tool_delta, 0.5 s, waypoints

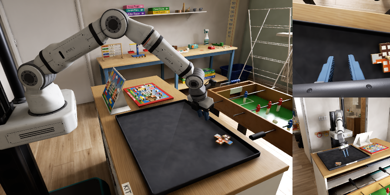R 251 463 749, 29 93 21, 57 1 -82, 28. Base. Camera 536, -2 42 91, 100 5 0

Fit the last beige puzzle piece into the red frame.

R486618512486494537500 B500500500
